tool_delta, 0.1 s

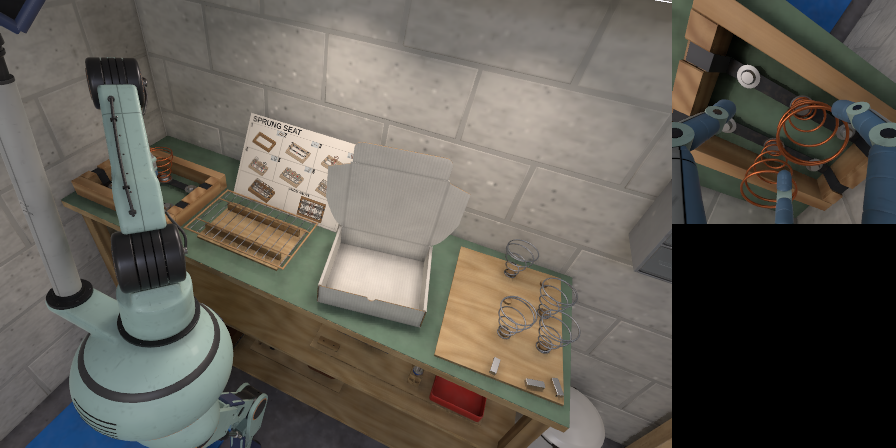R -585 778 1083, 0 100 0, -91 0 42, 106, tips 0 -61 147, 53 31 147, -52 31 148. Base. Camera 1715, 5 67 74, 100 -7 0

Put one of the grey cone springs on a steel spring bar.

R500447499500500504499t500501500i500499499m500499499 B500500500
